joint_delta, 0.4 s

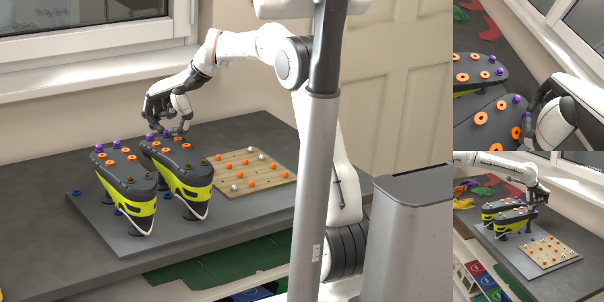R joints 2 24 85 18 51 -68, 739 73 155, 0 1 -100, 82 57 1, 2, tips 24 49 154, 26 82 156, 9 64 89, -14 60 80, -31 60 73. Torso joints 395. Base. Camera -916 758 981, 80 -42 -44, -45 -89 4

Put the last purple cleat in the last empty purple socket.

R501497492490512504511t500492500i499508500m500499505r500498504l500499503
